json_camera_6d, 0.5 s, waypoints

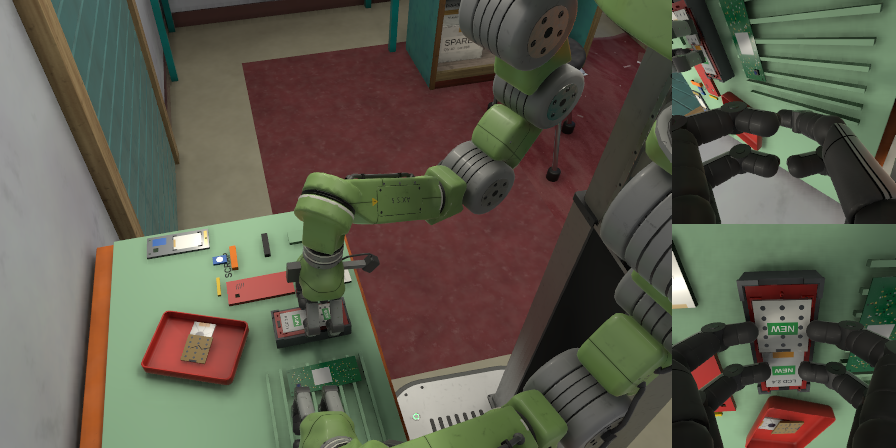R -34 155 949, -9 73 68, 22 68 -70, 35, tips 19 -26 131, 18 25 131, -18 19 128, -18 -19 128. L -40 280 769, -29 11 95, -1 99 -12, 0, tips 0 0 147, 18 -11 108, -18 -11 109, -18 11 109. Base. Camera 1664, -2 -68 -73
{"right": {"position": [-0.034, 0.155, 0.949], "rotation": [0.970, -0.090, 0.224, 0.224, 0.682, -0.696], "gripper": 0.035, "thumb": [0.019, -0.026, 0.131], "index": [0.018, 0.025, 0.131], "middle": [-0.018, 0.019, 0.128], "ring": [-0.018, -0.019, 0.128]}, "left": {"position": [-0.040, 0.280, 0.769], "rotation": [0.958, 0.040, 0.284, -0.006, 0.993, -0.118], "gripper": 0.000, "thumb": [0.000, 0.000, 0.147], "index": [0.018, -0.011, 0.108], "middle": [-0.018, -0.011, 0.109], "ring": [-0.018, 0.011, 0.109]}, "base": [0.000, 0.000, 0.000]}

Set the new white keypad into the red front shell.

{"right": {"position": [-0.033, 0.156, 0.952], "rotation": [0.969, -0.090, 0.232, 0.225, 0.715, -0.662], "gripper": 0.021, "thumb": [0.019, -0.023, 0.129], "index": [0.018, 0.018, 0.128], "middle": [-0.018, 0.019, 0.128], "ring": [-0.018, -0.020, 0.128]}, "left": {"position": [-0.040, 0.281, 0.769], "rotation": [0.958, 0.040, 0.284, -0.007, 0.993, -0.119], "gripper": 0.001, "thumb": [0.001, 0.001, 0.147], "index": [0.018, -0.011, 0.108], "middle": [-0.018, -0.011, 0.109], "ring": [-0.018, 0.011, 0.108]}, "base": [0.000, 0.000, 0.000]}
